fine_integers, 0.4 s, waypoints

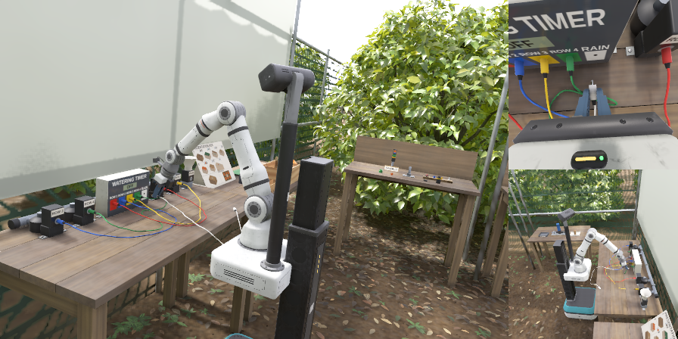R 629 -30 73, 42 2 -91, 7 -100 0, 12. Base. Camera -535 1355 620, 42 -88 -21, -89 -45 11
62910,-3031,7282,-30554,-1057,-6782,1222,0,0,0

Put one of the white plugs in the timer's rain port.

64855,-3693,6637,-30506,-1068,-6909,0,-9,0,0
